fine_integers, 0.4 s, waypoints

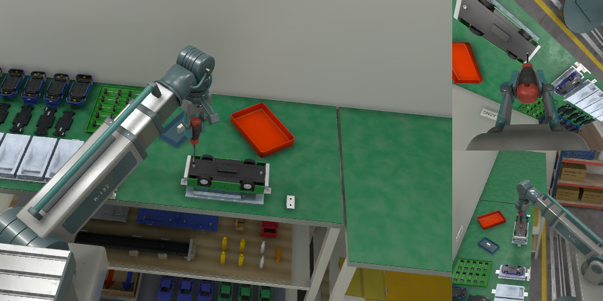R 490 -299 239, 0 0 -100, -63 77 0, 28. Base. Camera -562 -425 1337, 67 2 -74, 9 -99 5
49046,-29922,23858,10565,-29571,22,2835,0,0,0

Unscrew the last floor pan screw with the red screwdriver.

49097,-29723,23824,-6105,-30792,1,2347,0,3,0
